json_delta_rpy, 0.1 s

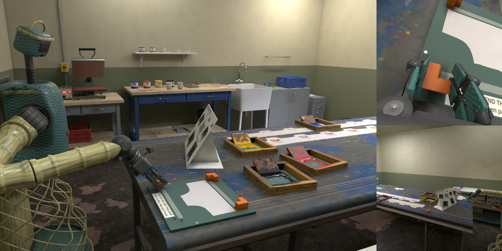R 634 -535 53, 66 7 -75, 12 -99 2, 43. Base. Camera 472 -1653 597, 24 94 -26, 97 -25 1

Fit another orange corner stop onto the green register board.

{"arm": {"position": {"x": -0.2, "y": -0.1, "z": -0.3}, "grip": 0.30}}
